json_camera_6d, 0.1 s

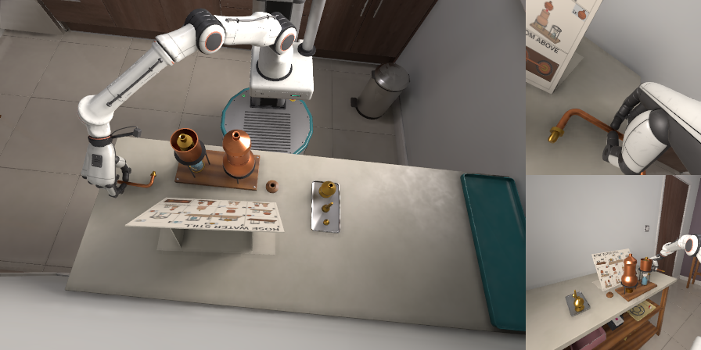R -515 32 935, -4 37 93, -18 91 -37, 0, tips 25 53 154, 26 79 156, 9 64 89, -14 61 80, -31 59 73. Base. Camera 940, 5 -36 -93
{"arm": {"position": [-0.515, 0.032, 0.935], "rotation": [0.982, 0.184, -0.028, -0.181, 0.911, -0.370], "gripper": 0.000, "thumb": [0.025, 0.053, 0.154], "index": [0.026, 0.079, 0.156], "middle": [0.009, 0.064, 0.089], "ring": [-0.014, 0.061, 0.080], "little": [-0.031, 0.059, 0.073]}, "base": [0.000, 0.000, 0.000]}

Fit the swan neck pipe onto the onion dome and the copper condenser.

{"arm": {"position": [-0.500, 0.010, 0.897], "rotation": [0.987, 0.139, -0.077, -0.158, 0.889, -0.429], "gripper": 0.000, "thumb": [0.026, 0.065, 0.147], "index": [0.029, 0.067, 0.149], "middle": [0.009, 0.064, 0.089], "ring": [-0.015, 0.061, 0.080], "little": [-0.030, 0.059, 0.073]}, "base": [0.000, 0.000, 0.000]}
